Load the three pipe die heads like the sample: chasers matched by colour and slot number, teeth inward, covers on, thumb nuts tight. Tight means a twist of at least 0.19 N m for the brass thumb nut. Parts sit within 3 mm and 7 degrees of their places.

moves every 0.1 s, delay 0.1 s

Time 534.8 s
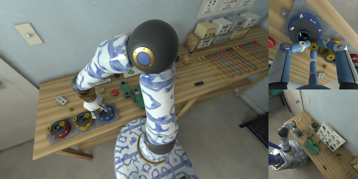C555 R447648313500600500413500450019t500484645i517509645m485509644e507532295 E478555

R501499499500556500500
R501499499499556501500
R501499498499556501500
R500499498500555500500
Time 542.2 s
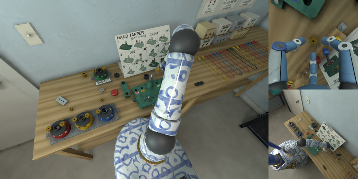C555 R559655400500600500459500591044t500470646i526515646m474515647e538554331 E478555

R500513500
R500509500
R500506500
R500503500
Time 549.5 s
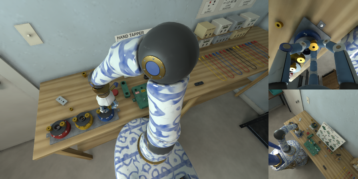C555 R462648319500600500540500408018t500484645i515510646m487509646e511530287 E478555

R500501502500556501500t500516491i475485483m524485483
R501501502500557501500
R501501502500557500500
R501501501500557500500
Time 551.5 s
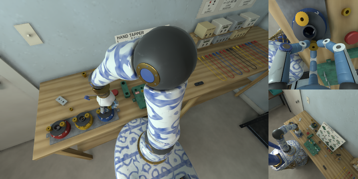C555 R462648319500600500554500584018t500483645i515510646m486509646e509529283 E478555

R498500500500557501500
R497500500500557501500
R497501500500557501500
R497500501500556501500
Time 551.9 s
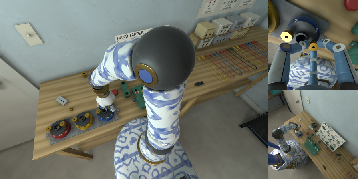C555 R462648319500600500599500517018t500484645i515510646m486509646e509529283 E478555

R498500501500553501500
R498500501500534501500
hold
R498500501500502500500
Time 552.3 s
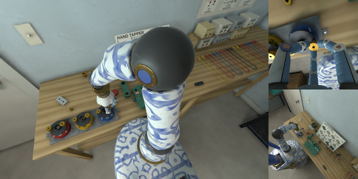C555 R462648319500600500591500458018t500483645i515510646m486509646e508529283 E478555

hold
Rt500512494i480488488m520489488
Rt500504499i493496497m507496497
R498499501500499500500t500499500i501500500m499500500
R498499501500497500500t500499500i501500500m499500500
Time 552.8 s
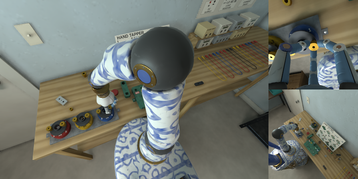C555 R462648319500600500591500458020t500483645i516511646m485510646e508529283 E478555

R498499500500495501500t500498500i501500500m499500500
R499499500501489501500t500497500i501500500m499500500
R500500500501480500500t500496500i503501499m497501499
R500500499500465499500t500498500
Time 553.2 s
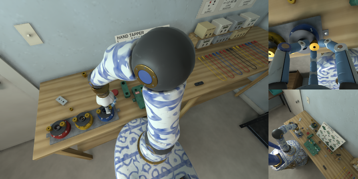C555 R461648319500600501595500470025t500480645i518512647m483511647e509529283 E478555

R500500499500452499500
R501500499500446500500t500499500m498501500
R501500499500445500500t500498501i502500501m497501501
R501499500500444499500t500497501
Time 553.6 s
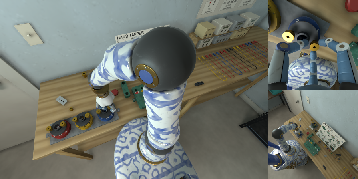C555 R461648319500600500592500538029t500478645i520513646m481512646e509529283 E478555

R501499500500444499500t500497501
R501500500500444500500
R501500500500444500500t500498501
R501500501500445499500
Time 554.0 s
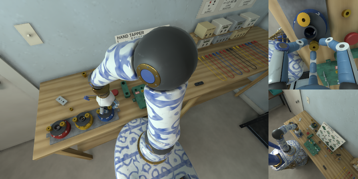C555 R462648319500600500544500590033t500476646i522513647m479512646e510529283 E478555

R501500501500445499500
R501500501500445499500
R501500500500444500500
R501500501500444500500
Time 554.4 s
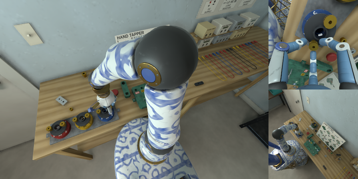C555 R462648319500600500464500593034t500474647i522513647m479512647e510529283 E478555

R501499501500444499500
R500499501500445499500
R500500501500445499500
R500500501500444500500
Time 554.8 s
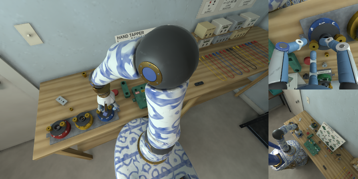C555 R462647319500600500404500527034t500474647i522513647m479512647e510529284 E478555

R499500501500444500500
R499500501501444499500
R499500501501445499500
R499500500500445499500
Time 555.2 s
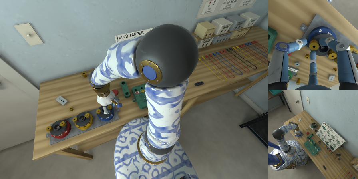C555 R462648320500600500415500448034t500474647i522513647m479512647e510529284 E478555

R500500500500444499500
R500500500500444500500
R499500500500448500500
R499500500500468500500
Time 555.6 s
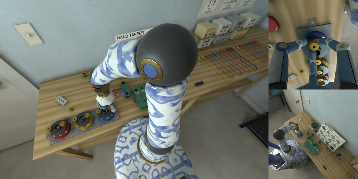C555 R462648320500600500470500404034t500474647i522513647m479512647e511529285 E478555

R500500500500488500500
hold
R500500500
hold
hold
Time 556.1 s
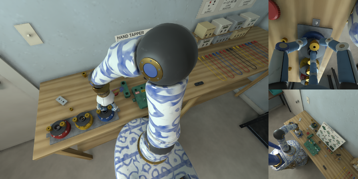C555 R462648320500600500499500400034t500474647i522513647m479512647e511530286 E478555

Rt500506500i496497500m504498500
hold
Rt500506500i496497500m504498500
Rt500503499i496498499m503498499
Rt500510495i486493493m512493493
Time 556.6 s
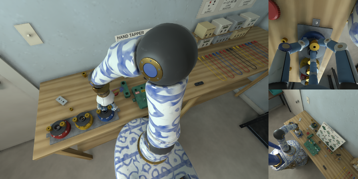C555 R462648320500600500499500400026t500480647i519511647m482511647e511530286 E478555

Rt500516491i478487486m521488487
R500500500500513500500t500516492i477487486m521488487
R501499500500536500500t500509496i483491491m514493493
R501499500500552500500t500510496i481491490m515493492
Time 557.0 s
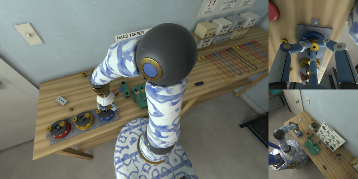C555 R462648320500600500492500400018t500485644i518509646m485508644e511530286 E478555

R501499499500557501500t500512494i479490488m518491490
R501499499500558501500t500514492i477489486m520490488
R501500499500558501500t500516491i475488485m521490487
R501500499500558500500t500514492i476489486
